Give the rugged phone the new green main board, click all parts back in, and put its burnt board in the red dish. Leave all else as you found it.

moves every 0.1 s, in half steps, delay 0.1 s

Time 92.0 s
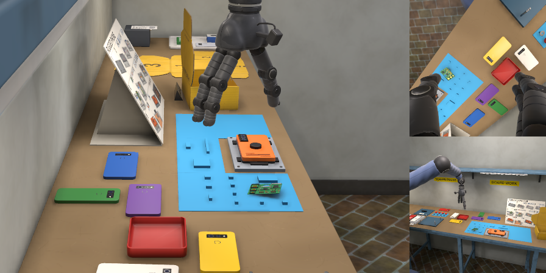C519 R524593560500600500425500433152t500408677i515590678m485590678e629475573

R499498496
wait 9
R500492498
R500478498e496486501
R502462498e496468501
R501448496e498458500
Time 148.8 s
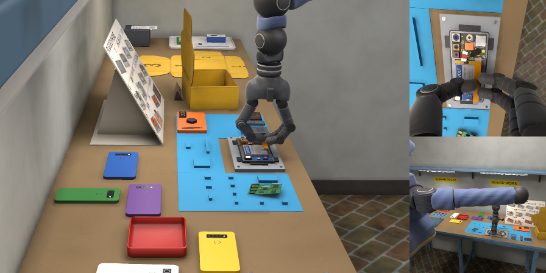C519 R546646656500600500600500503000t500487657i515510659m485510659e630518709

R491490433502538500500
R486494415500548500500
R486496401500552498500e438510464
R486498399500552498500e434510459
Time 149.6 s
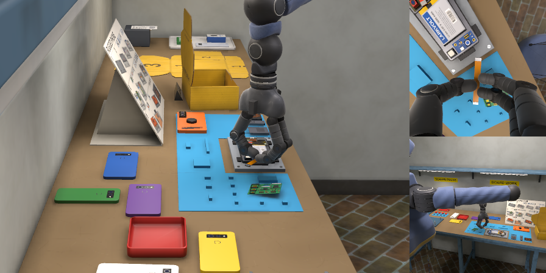C519 R539645619500600500578500437000t500487657i515510659m485510659e606522693

R483496395500552500500
R486498397500552500500
R483496395500554500500e441508440
R486504401500552500500e433484429
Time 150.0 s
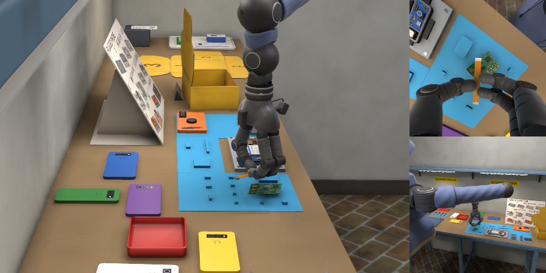C519 R535645597500600500548500412000t500487657i515510659m485510659e592522680

R488518413500550500500e444496435
R492530428500550500500e461526451
R496536460498544500500e480540473
R500538484498534500500
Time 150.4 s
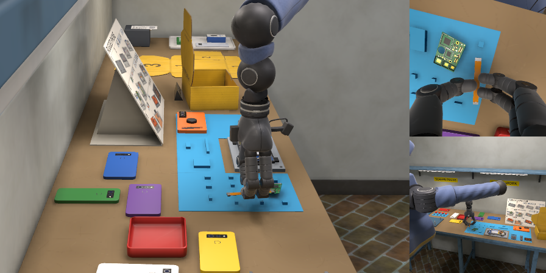C519 R533651582501600501515500401000t500487657i515510659m485510659e582524668

R500524498498518502500
R504518497500506502500
R502506498
hold
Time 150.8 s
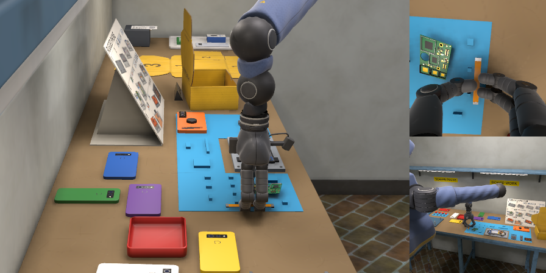C519 R533656582500600500506500400000t500487657i515510659m485510659e582528668

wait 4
R502500500
hold
hold
R500502500
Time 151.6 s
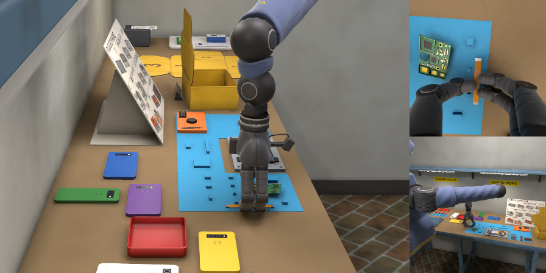C519 R533656582500600500506500400000t500487657i515510659m485510659e582528668

R502504500
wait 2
R502502500t500501500i500499500m500500501
R502500500t500497501i500504501m500504501
Rt500493501i500508501m500508501
R500500502t500492502i500509501m500510501
Rt500491502i500508501m500508501
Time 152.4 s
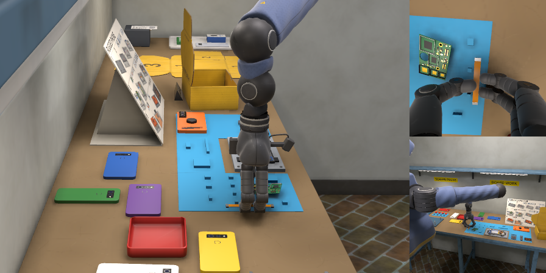C519 R533656582500600500506500400009t500484657i515515659m485516659e582528668

R502500500t500493503i500506501m500506501
R502500502t500492503i500505501m500503501
hold
hold
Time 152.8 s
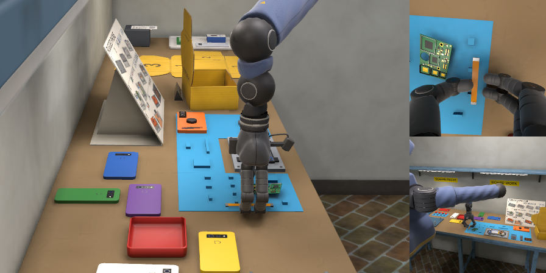C519 R533656583500600500506500400021t500478658i515521660m485521660e582528669

R502498500
R502492500t500498501
R502486498t500501500
R502482498t500506497i500496498m500497498
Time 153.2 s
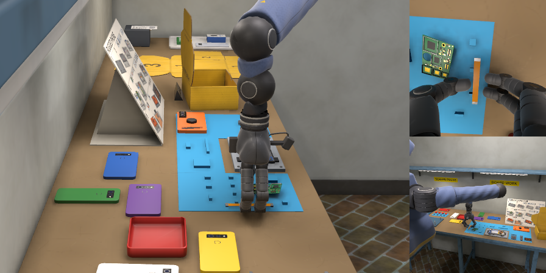C519 R533655583500600500506500400024t500476659i515522660m485521661e583527669

R502484498t500510496i500493497m500494497
R502488498t500501499i500498499m500498499
Rt500502499i500498499m500497499
Rt500496503i500502502m500502502
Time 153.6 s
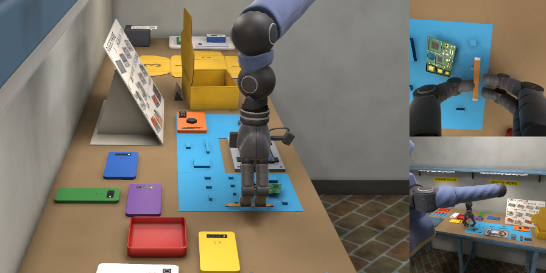C519 R533652583500600500506500400014t500481657i515518659m485517659e583526669

R502496498t500498502
hold
Rt500499500
Rm500501500
hold
R502494498t500501500i500499500m500499500
R502488498t500503499i500497499m500497499
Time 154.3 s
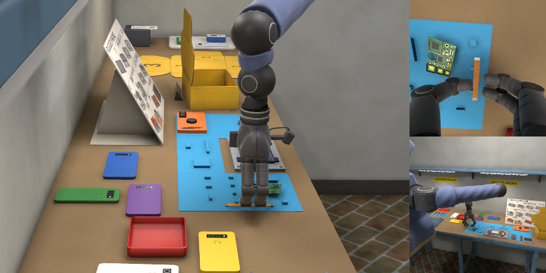C519 R533652583500600500507500400018t500479658i515519660m485519660e583526669

R501478504500494500500t500503500i500496500m500497500
R502468516500484500500t500502499i500498499m500498499
R503466538500470500500t500505498i500496498m500496498e520470527
R505474564500460500500t500499500i500499500m500499500e534466542
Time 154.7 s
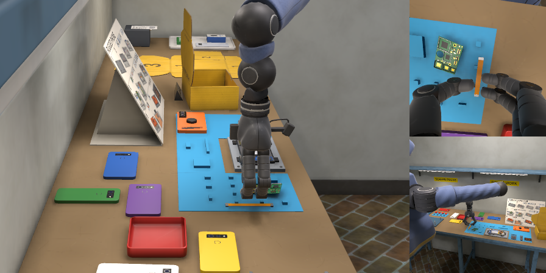C519 R533647587500600500518500402011t500483657i515516659m485516659e585521672

R506484586500456500500t500502499i500497499m500497499
R507492596500454500500t500500501i500500501m500500501
R508498598500454500500t500502500i500499500m500499500
R508498600500454500500t500500501i500501501m500500501e556484555
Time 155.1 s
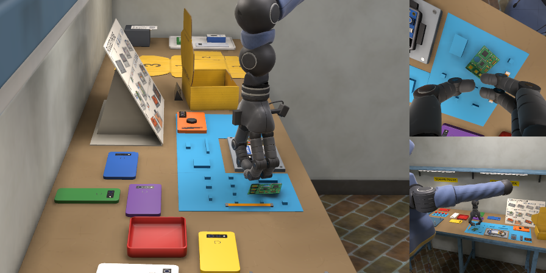C519 R534645607500600500549500413008t500484657i515514659m485515659e596517684

R508496602502452500500t500502500i500498500m500498500e553478549
R506494600502452500500t500500501i500500501m500500501
R506496598500454500500
R506496600500454500500t500499501
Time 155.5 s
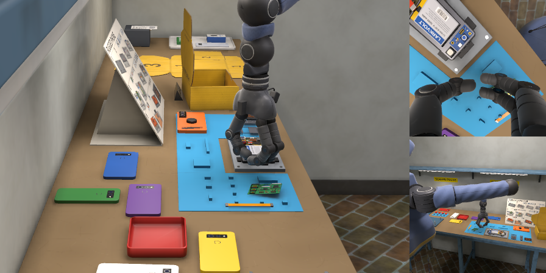C519 R536645629500600500576499435007t500485658i515514660m485514660e608513694

R508498598502454502500i500501500e547488534
R508498600502454502500e547486532
R508496598500452500500e544488528
R509496592500452500500e542492526
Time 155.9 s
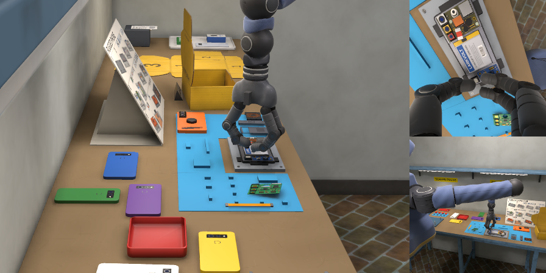C519 R537645650500600500593499465008t500484658i515515660m485514660e619510702

R505498580500458502500e535492521
R504500560502466502500e524494515
R504504542502476500500
R501506520
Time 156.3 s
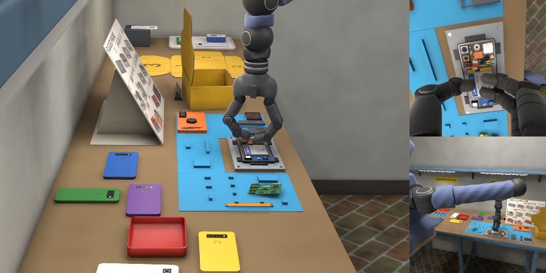C519 R538646664500600500599500490008t500484658i515515660m485514660e624508705

R501510508
R502508500
hold
R502498498
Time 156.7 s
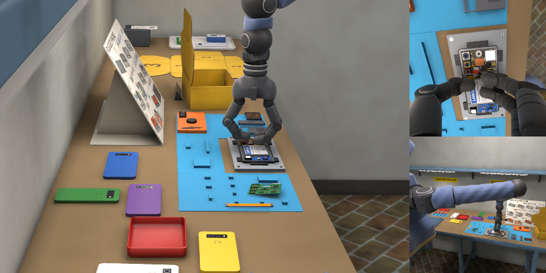C519 R538648665500600500600500491008t500484658i515515660m485514660e624509705

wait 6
R501496496
hold
hold
hold
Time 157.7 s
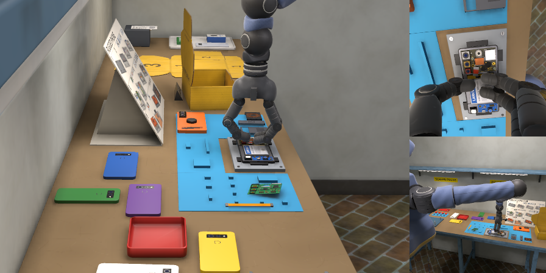C519 R538648665500600500600500491008t500484658i515515660m485514660e624509705

R502494498
R502490498500502500500
R496488503500518500500
R491490507500534500500
R493498505500526500500
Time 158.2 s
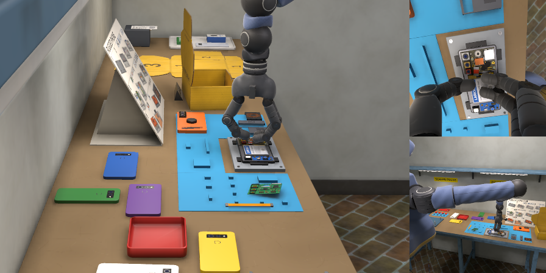C519 R537647666500600500598500478008t500484658i515515660m485514660e625509705

R498504502
R502504500502502500500
R502500498
hold
